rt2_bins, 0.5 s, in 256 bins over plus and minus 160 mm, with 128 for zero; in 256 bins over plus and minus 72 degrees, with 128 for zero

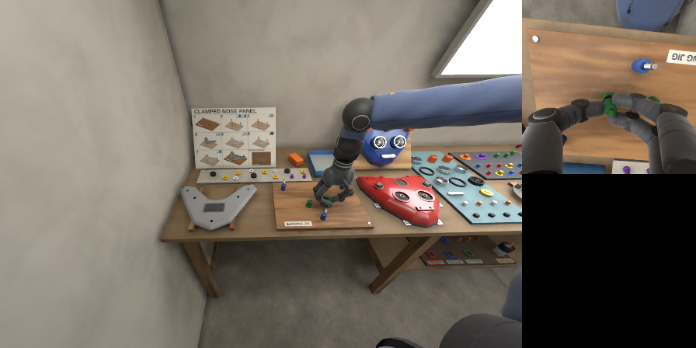R 590 -376 43, 0 0 -100, 11 99 0, 5, tips 0 -17 159, 15 14 161, -15 9 160. Base. Camera 140 -22 599, 76 -13 -64, -17 -99 0

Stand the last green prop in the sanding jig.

0 128 127 125 128 128 128 255 128 128 128 128 128 128 128 127 127 128 128 128
